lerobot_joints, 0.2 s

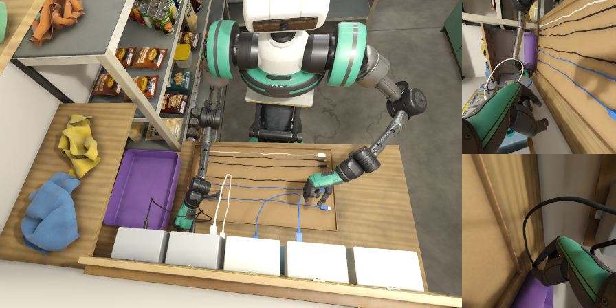R joints 27 13 -12 84 -19 -64 -17, 616 -328 45, 14 -69 -71, 97 25 -5, 0, tips 15 36 124, 16 58 126, 7 44 67, -10 42 60, -21 41 54. L joints 10 55 -10 124 80 -54 -83, 466 173 161, 71 -11 -70, 15 99 0, 16, tips 15 -25 125, 15 -69 125, 7 -44 74, -10 -40 66, -21 -39 59. Torso joints 296. Base. Camera 699 50 1034, -38 -21 -90, -20 97 -14
{"right_j1.pos": 27.1, "right_j2.pos": 12.9, "right_j3.pos": -11.8, "right_j4.pos": 84.4, "right_j5.pos": -18.9, "right_j6.pos": -63.6, "right_j7.pos": -16.8, "right_grip.pos": 0, "right_thumb_x.pos": 15.2, "right_thumb_y.pos": 35.7, "right_thumb_z.pos": 124.4, "right_index_x.pos": 16.0, "right_index_y.pos": 58.1, "right_index_z.pos": 126.1, "right_middle_x.pos": 6.7, "right_middle_y.pos": 43.7, "right_middle_z.pos": 67.1, "right_ring_x.pos": -10.1, "right_ring_y.pos": 41.6, "right_ring_z.pos": 60.1, "right_little_x.pos": -21.5, "right_little_y.pos": 40.5, "right_little_z.pos": 54.1, "left_j1.pos": 10.2, "left_j2.pos": 55.1, "left_j3.pos": -10.4, "left_j4.pos": 124.4, "left_j5.pos": 79.6, "left_j6.pos": -53.9, "left_j7.pos": -83.4, "left_grip.pos": 17, "left_thumb_x.pos": 14.9, "left_thumb_y.pos": -25.2, "left_thumb_z.pos": 124.5, "left_index_x.pos": 15.4, "left_index_y.pos": -68.6, "left_index_z.pos": 125.3, "left_middle_x.pos": 6.7, "left_middle_y.pos": -43.7, "left_middle_z.pos": 73.6, "left_ring_x.pos": -9.9, "left_ring_y.pos": -39.9, "left_ring_z.pos": 65.9, "left_little_x.pos": -21.3, "left_little_y.pos": -39.3, "left_little_z.pos": 59.2, "t1.pos": 296.0, "forward.pos": 0.0, "left.pos": 0.0, "turn_left.pos": 0.0}

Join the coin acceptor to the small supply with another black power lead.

{"right_j1.pos": 24.4, "right_j2.pos": 12.6, "right_j3.pos": -13.8, "right_j4.pos": 91.1, "right_j5.pos": -21.9, "right_j6.pos": -73.3, "right_j7.pos": -13.7, "right_grip.pos": 0, "right_thumb_x.pos": 16.2, "right_thumb_y.pos": 42.2, "right_thumb_z.pos": 122.4, "right_index_x.pos": 16.8, "right_index_y.pos": 52.0, "right_index_z.pos": 123.8, "right_middle_x.pos": 6.6, "right_middle_y.pos": 43.6, "right_middle_z.pos": 67.0, "right_ring_x.pos": -10.2, "right_ring_y.pos": 41.5, "right_ring_z.pos": 60.6, "right_little_x.pos": -21.4, "right_little_y.pos": 40.3, "right_little_z.pos": 53.9, "left_j1.pos": 10.3, "left_j2.pos": 55.1, "left_j3.pos": -10.5, "left_j4.pos": 124.5, "left_j5.pos": 79.5, "left_j6.pos": -53.9, "left_j7.pos": -83.3, "left_grip.pos": 16, "left_thumb_x.pos": 15.7, "left_thumb_y.pos": -25.4, "left_thumb_z.pos": 124.3, "left_index_x.pos": 15.3, "left_index_y.pos": -68.7, "left_index_z.pos": 125.6, "left_middle_x.pos": 6.7, "left_middle_y.pos": -43.2, "left_middle_z.pos": 73.2, "left_ring_x.pos": -10.0, "left_ring_y.pos": -39.9, "left_ring_z.pos": 65.7, "left_little_x.pos": -20.8, "left_little_y.pos": -38.6, "left_little_z.pos": 58.5, "t1.pos": 296.0, "forward.pos": 0.0, "left.pos": 0.0, "turn_left.pos": 0.0}
